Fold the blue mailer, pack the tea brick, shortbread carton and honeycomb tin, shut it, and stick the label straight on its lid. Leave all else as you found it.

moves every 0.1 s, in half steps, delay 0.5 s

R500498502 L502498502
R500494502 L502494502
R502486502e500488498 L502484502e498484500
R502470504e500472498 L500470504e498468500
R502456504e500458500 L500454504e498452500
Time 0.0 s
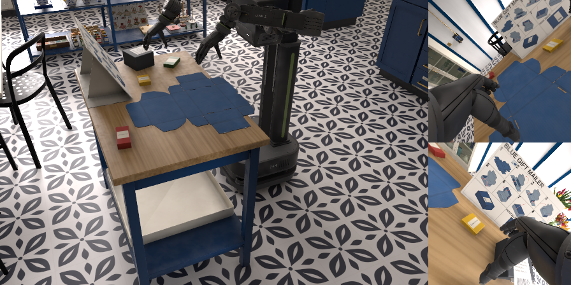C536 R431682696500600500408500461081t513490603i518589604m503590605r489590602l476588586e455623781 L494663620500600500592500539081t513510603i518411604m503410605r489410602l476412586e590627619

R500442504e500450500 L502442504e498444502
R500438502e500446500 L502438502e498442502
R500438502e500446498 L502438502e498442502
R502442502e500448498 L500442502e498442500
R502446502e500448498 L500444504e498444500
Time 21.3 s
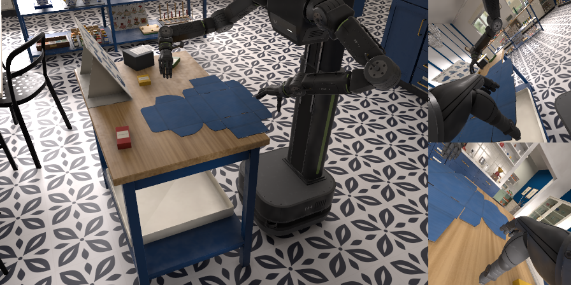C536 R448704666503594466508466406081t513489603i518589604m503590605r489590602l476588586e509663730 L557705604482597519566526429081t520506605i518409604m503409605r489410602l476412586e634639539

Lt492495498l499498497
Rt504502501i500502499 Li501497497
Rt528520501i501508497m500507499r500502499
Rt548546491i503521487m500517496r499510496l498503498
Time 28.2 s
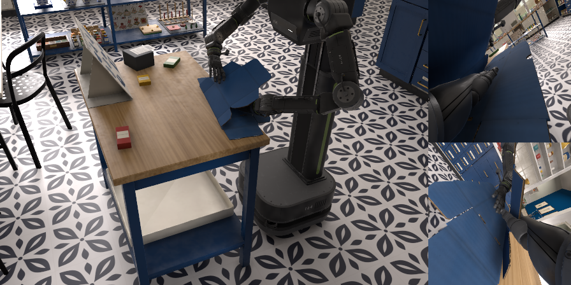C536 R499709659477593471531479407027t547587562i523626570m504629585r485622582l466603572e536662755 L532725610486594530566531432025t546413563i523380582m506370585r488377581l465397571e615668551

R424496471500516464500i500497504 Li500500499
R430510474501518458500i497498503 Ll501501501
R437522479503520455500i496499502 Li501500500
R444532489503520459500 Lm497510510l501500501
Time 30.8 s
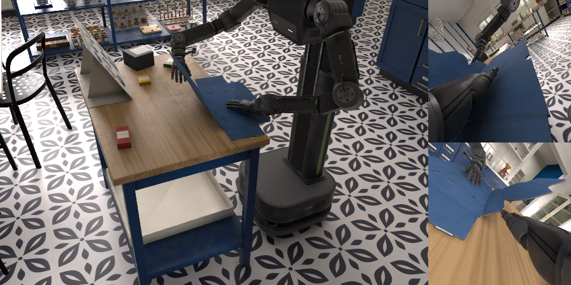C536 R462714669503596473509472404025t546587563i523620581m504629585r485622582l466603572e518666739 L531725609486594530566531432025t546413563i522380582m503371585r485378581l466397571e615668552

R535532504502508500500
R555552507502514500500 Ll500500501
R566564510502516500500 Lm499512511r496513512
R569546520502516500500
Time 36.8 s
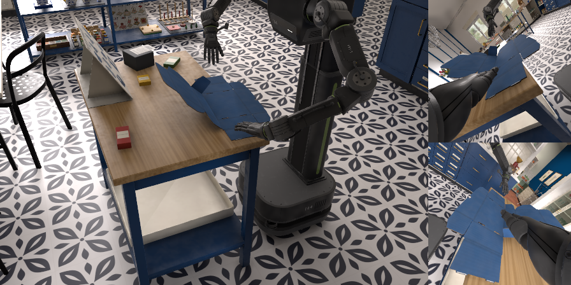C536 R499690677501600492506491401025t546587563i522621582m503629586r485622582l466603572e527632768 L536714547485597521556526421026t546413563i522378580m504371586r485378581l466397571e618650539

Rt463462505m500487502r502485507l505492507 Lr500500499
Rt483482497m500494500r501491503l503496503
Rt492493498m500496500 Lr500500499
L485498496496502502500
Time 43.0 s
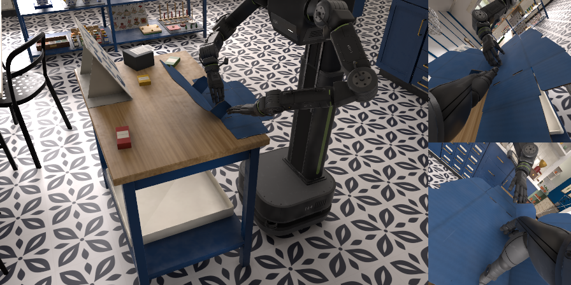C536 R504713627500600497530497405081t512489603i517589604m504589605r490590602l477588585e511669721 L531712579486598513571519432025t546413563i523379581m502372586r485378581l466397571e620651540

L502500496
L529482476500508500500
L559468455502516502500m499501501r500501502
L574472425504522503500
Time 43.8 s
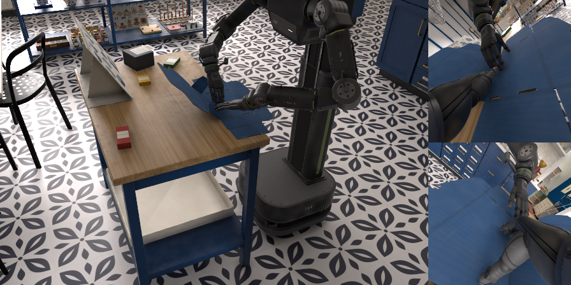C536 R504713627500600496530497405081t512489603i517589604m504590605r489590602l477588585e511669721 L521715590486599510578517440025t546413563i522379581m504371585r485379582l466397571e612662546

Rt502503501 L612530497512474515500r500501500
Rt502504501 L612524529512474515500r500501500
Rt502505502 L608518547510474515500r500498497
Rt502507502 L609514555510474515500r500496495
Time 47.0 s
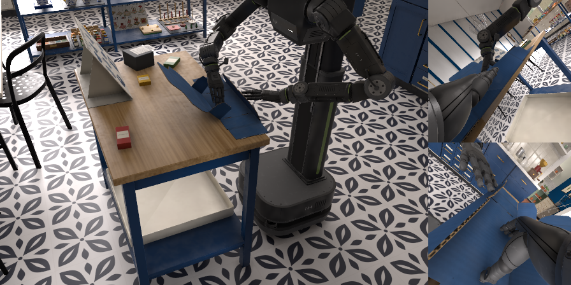C536 R504713627500600497530498405081t513491603i517589604m502591605r489590602l477588585e511669721 L546717615453587515583549473026t546413563i522379581m504370584r488380584l466397572e645665565

Lm496504504r494503504
Rm505498502 Lr494504505l496502501
Rm505497502 Lm495504504r495505506l496502502
Lr495505507l495502501
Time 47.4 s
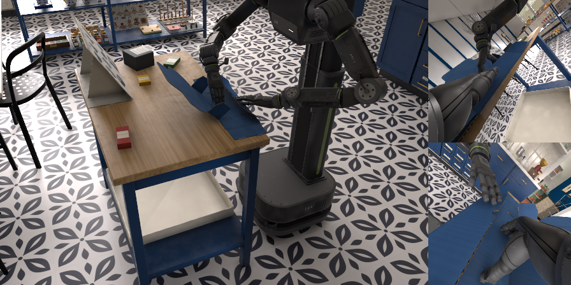C536 R504713627499600498529498404081t513492603i517589604m501591605r489590602l477588585e511669721 L541721611456589515583546468026t546413563i522379581m506369583r487375575l469395570e636665558

Rm506496502 Lm495503504r495505507l495502501
L494508497m495503504r495506508l495503501
L505494505505494495500m495504505r496507509l495503501
L520478514508488503500m496505505l496502500
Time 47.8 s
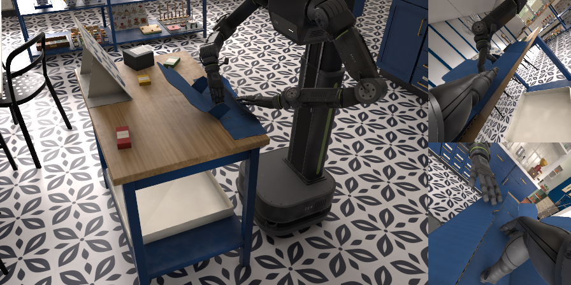C536 R504713627499600498529498404081t513492603i517589604m501591605r489590602l477588585e511669721 L541721611455588515582547467026t546413563i522379581m506369583r485374575l469395570e636665558

Rm506495502 L539470524509486509500m497503503l497500498
L554472528508488513500l499498496
L551484522505492509500m502498498r499503503l502498497
Rm504495502 L542498513m503498498r499502502
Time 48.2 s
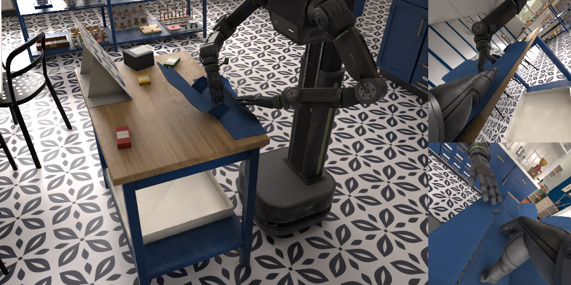C536 R504713627499600498529498404081t513492603i517589604m502591605r489590602l477588585e511669721 L541721611455588514582547467026t546413563i522379581m504370584r484375576l467396571e636665558

Rt501502500m504494502 L533504506500498502500m503498498l502498498
Rt501502500 L529506503r499500500
Rt500502500 L527506503r500499499
L529510503500500502500r501499499
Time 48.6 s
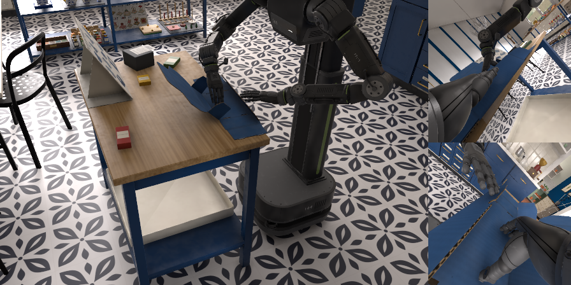C536 R503713627500600498529498404081t515491603i517589604m504591605r489590602l477588585e511669721 L546716615449585516581553474024t546413563i522379581m500374588r482380583l464399574e647665568

Rm504493503 L544520497r501499499l500498498e543480590
L561528489502500500500r502498498
Rt499502501 L567520472509502491500r503498498l500498498
L563508458518506484500
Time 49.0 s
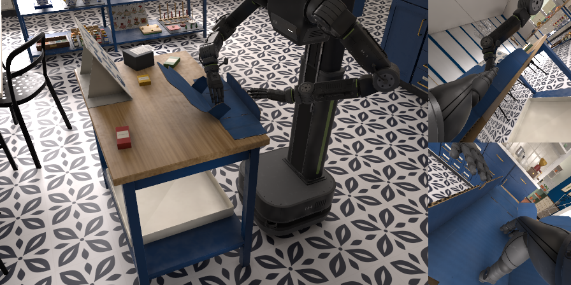C536 R503713627500600497529498404081t514491602i517589604m504591605r490590602l477588585e511669721 L552715617447583516580555476025t546413563i522379581m503372586r482381585l466398573e657662580

Rm504492502 L554496447523510477500
L548488446527510475500
L542484447529510472500
Rt499503500 L540484447529510470500
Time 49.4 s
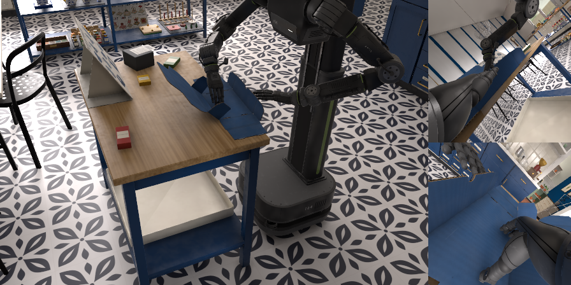C536 R503713627500600497529497404081t514491602i517589604m504591605r489590602l477588585e511669721 L559718617446583516579556476025t546413563i522379581m504372586r483380583l466396571e664659593

Rm504493502 L536482447527510471500
L532482450525508471500e488450437
L522486463518506480500e496470470
L514494480e501488494
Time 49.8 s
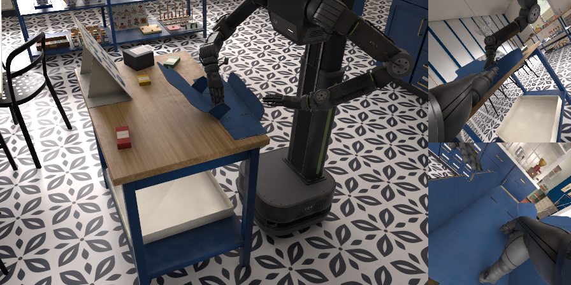C536 R503713627500600497529497404081t514491603i517589604m503590605r490590602l477588585e511669721 L570718610456585529584550479025t546413563i522379581m504372586r485378582l466396570e667651583

Rm504492502 Le500496498
Rt498503500
hold
hold
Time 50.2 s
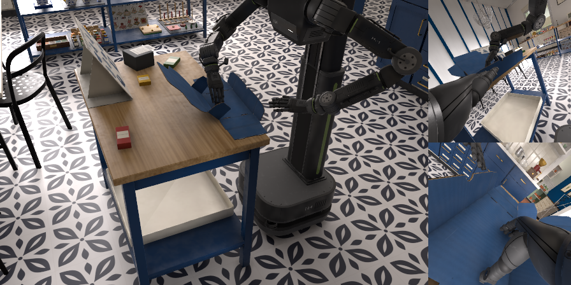C536 R503713627500600497529497404081t514491602i517589604m503590605r489590602l477588585e511669721 L577715601473585545590539481025t546413563i522379581m504372586r485378582l466396570e665641567

Rt498503501m504491503
L498500500
L496500498
hold
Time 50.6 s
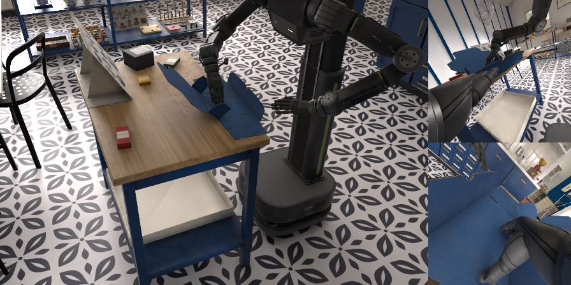C536 R503713627500600497529498404081t514491602i517589604m503591605r489590602l477588585e511669721 L579714599478584549592535481025t546413563i522379581m504372586r485378582l466396570e665639566

hold
Rt497503500
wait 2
Rm504491502
L498502496502500498500
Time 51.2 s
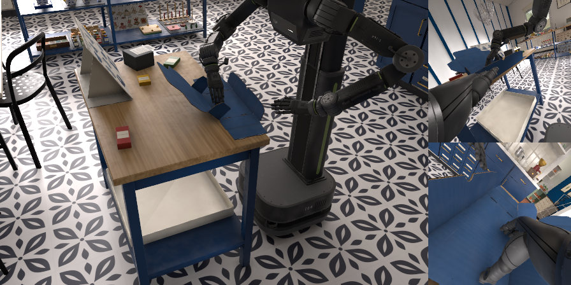C536 R503713627500600497528497404081t513491602i517589604m503590605r489590602l477588585e511669721 L578714599478585548592535481025t546413563i522379581m504372586r485378582l466396570e665639566

L486504484507498493500
L472506469514498486500
Rm504490503 L461508458518496484500
L454504455522496481500
L438488457524500481500
L423470465526504481500
L415460478528512481500
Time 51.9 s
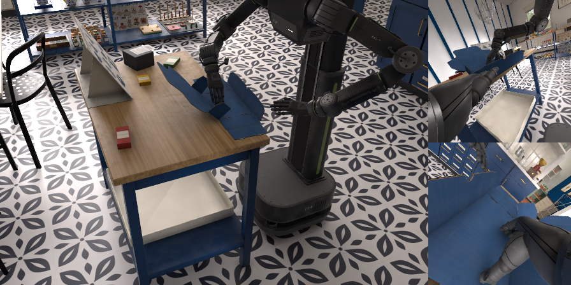C536 R504713627500600497528497404081t513491602i517589604m503590605r489590602l477588585e511669721 L577715597479584550593533482025t546413563i522379581m504372586r485378582l466396570e664639565

L418460492528520479500m500499499
Rm504490502 L426462505528528479500
L435468516524532479500m500498497
L447474531520534480500m500498497
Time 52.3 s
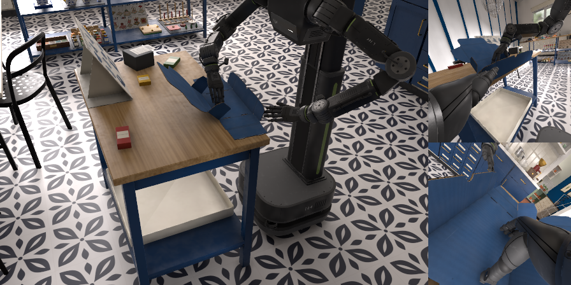C536 R504713627500600497528497404081t513491602i517589604m503590605r490590602l477588585e511669721 L569714590488578561596525487025t546413563i522379581m504372586r485378582l466396570e655641555

L459480543516536480500
L472486550512540480500
L484494552508542485500m501500500
L504506550505544489500i501500499m500500501
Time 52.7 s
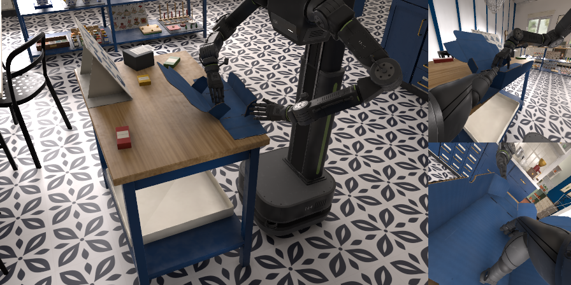C536 R504713626500600497529497404081t513491602i517589604m503590605r489590602l477588585e511669721 L556708590505567574596516478025t546413563i522379581m503372587r485378582l466396571e639644544

L518514546503542492500i501500499
L518512532502530496500i501500500m500501501
Li501501501m500501501
Rm504490503 L505502505i500500501m500499499
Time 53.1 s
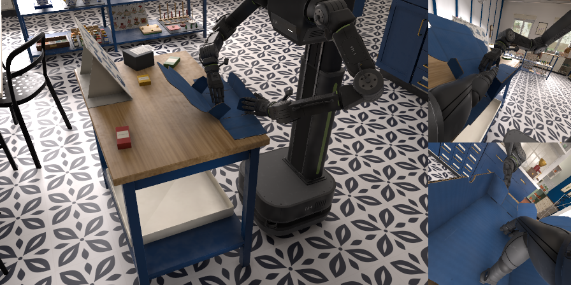C536 R503713626500600497529497404081t513491602i517589604m503590605r489590602l477588585e511669721 L551704597529558576591508459025t546413563i522379581m503371584r485378582l466396571e627653543

L500500498498498500500m501500500
L488492483498484502500m500501501
L480484470498468504500m500501501
L485486461497460506500e544458483
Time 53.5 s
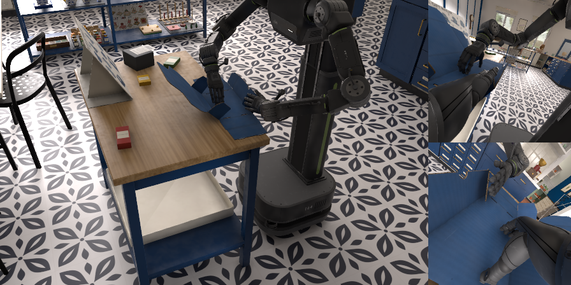C536 R503713626500600497529497404081t513491602i517589604m503590605r489590602l477588585e511669721 L553706603547555569580505441025t546413563i523379580m503371585r485378582l466396571e619660545

L496494454493456511500m500501501
L507502445490464517500
L514510432483472522500
L509514426477488527500
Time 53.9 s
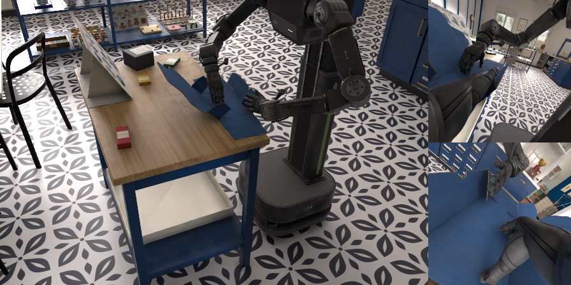C536 R503713627500600497529497404081t513491602i517589604m504590605r489590602l477588585e511669721 L552705602545555570583505444026t546413563i523379581m504371585r485378582l466396571e619660545

L503518425471502530500
L495518426467512530500
L487516427465514528500
L479514426465518528500
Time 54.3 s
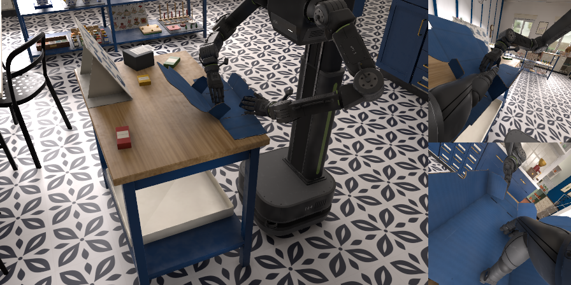C536 R503713627500600497529497404081t513491602i517589604m503590605r489590602l477588585e511669721 L551705594523561576593510464025t546413563i523379581m504372586r485378582l466396571e627652543

L471514425467520528500
L462514422467522526500
L454512423467522526500
L449510426467522526500
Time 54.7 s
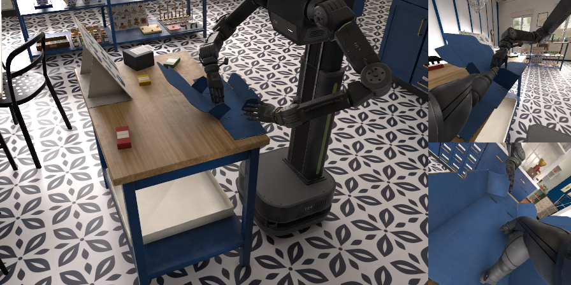C536 R503713626500600497529497404081t513491602i517589604m504590605r489590602l477588585e511669721 L551708581511575565590520461025t546413563i523379581m504372586r485378582l466396571e631647541

L443510430467524526500
L436512437467524526500e441526499
R505516505 L429512444467524526500
R502506504508498499500 L421514449467524528500
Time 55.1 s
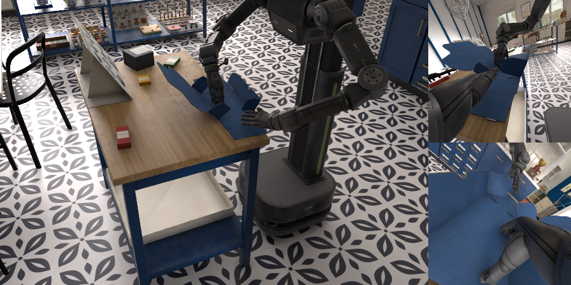C536 R503713626500600497529497404081t513491602i517589604m504590605r490590602l477588585e511669721 L546711567504588548581525447025t546413563i523379581m504372586r485378582l466396571e628649541

R502496502508500499500 L418518451469524528500
R502484502506502499500t499501501m503490502 L414532458471522528500
R502476502t501498501 L420542467475520523500
R500478502504502502500t502497501m501497500 L446542482482514516500
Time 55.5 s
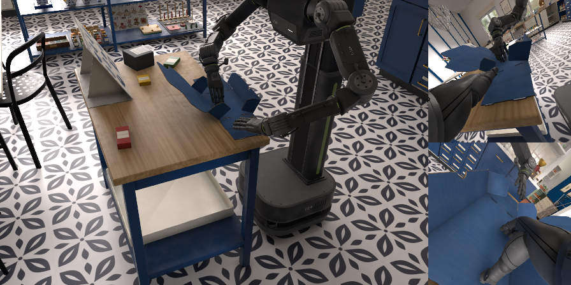C536 R503713626500600497529497404081t513491602i517589604m503590605r489590602l477588585e511669721 L536713554496595531569525432025t546413563i523379581m504372586r485378582l466396571e620654541

Rt502497500m499506498 L479534494
Rm499508498 L509522505
R502498502500500500500m498507498 L525510509
Rm497504499 L532502512
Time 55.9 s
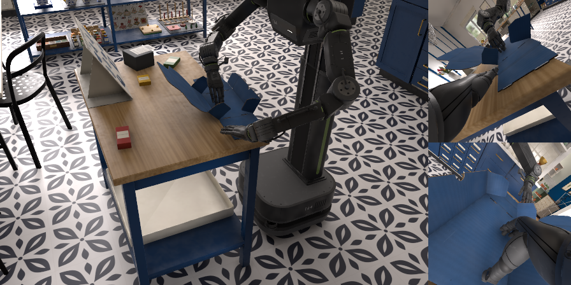C536 R504712626500600499528499404080t511493603i517589604m506582607r489590602l477588585e511669721 L521718545484597516554522419025t546413563i523379581m504372586r485378582l466396571e607659543

Rm498502500 L534500514
L534500514
L529498511
L515492506
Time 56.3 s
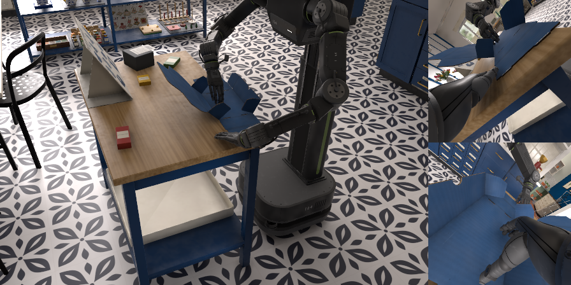C536 R503710626500600501527501404081t513490603i517589604m506587606r489590602l477588585e510668721 L517723544479597511549520415025t546413563i523379581m504372586r485378582l466396571e599663546

L500486502500498500500
L496486500500494500500
R500502502 L505486505502488498500
R502512502500498500500 L525472511511482491500e537476486
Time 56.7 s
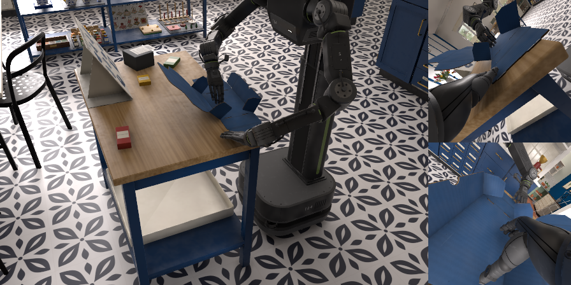C536 R503710627500600500527500404081t513490603i517589604m503590605r489590602l477588585e510668721 L522723546479597511550520415025t546413563i522379581m504371586r485378582l466396571e606662545

R504522503500494500500 L551456518518478486500
R504530503500492500500 L578456531521476491500
R504532503500492500500 L600466548520476498500
L612480561517476504500
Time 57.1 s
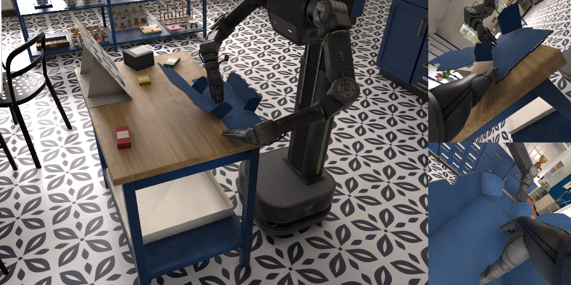C536 R503710626500600500527500404081t513489603i517589604m503590605r489590602l477588585e510668721 L523721546479597510551520416025t546413563i523379581m504372586r485378582l466396571e608661545

L606490562513478507500
R502520504 L574498544
R502518504 L537500524504492503500
hold
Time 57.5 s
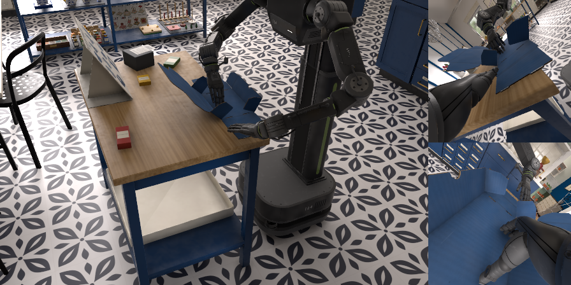C536 R504713626500600500530500405081t513489603i517589604m503589605r489590602l477588585e510669720 L532715550482597516563524426025t546413563i523379581m504372586r485378582l466396571e617656542

Rm502500502
hold
hold
Rm502499503 L537504524504492503500
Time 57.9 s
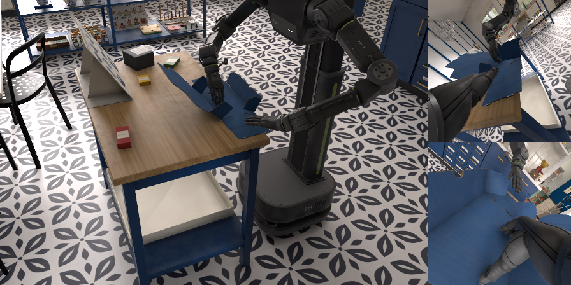C536 R504713627500600498531498405081t513489603i517589604m502590604r489590602l477588585e511669721 L548713559477595520570530435025t546413563i523379581m504372586r485378582l466396571e635645542

L574508549507484507500
Rt500501500 L601510570509478511500e605484568
L606512580510474513500e614496597
L601514587510472515500e614508623
Rt500501500m502499502 L590516596510472515500e606516642
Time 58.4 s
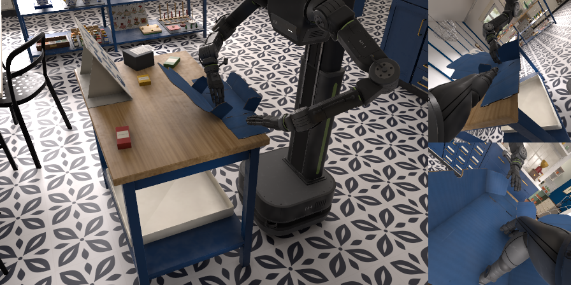C536 R504713627500600497531498405081t513489603i517589604m503590604r489590602l477588585e511669721 L548713559476595521570531436025t546413563i523379581m504372586r485378582l466396571e637644543

Rt500502500 L565516607510472515500e584522645
Rm503499502 L539514610508476513500e560522632
Rt500503500 L516508583505484509500
Rt501503501
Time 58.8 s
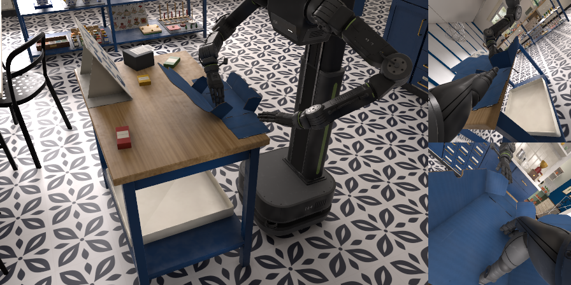C536 R504713627500600497531497405081t513489603i517589604m503590605r489590602l477588585e511669721 L562715569469592522575539446025t546413563i523379581m504372586r485378582l466396571e652642552

Rt501504501 L500502514
Rm503497502
Rm503497502
hold
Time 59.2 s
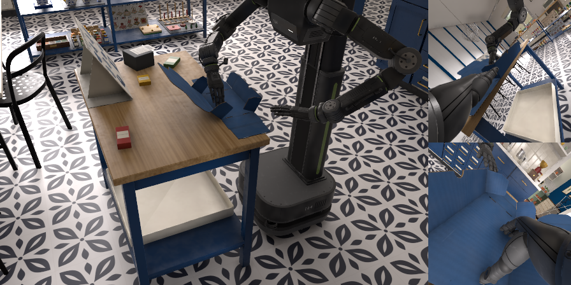C536 R504713627500600497531497405081t512490603i517589604m503591605r489590602l477588585e511669721 L574717587457588521578548460025t546413563i523379581m504372586r485378582l466396571e667646576

hold
Rm503497502
Rm503496502 L500502498
hold
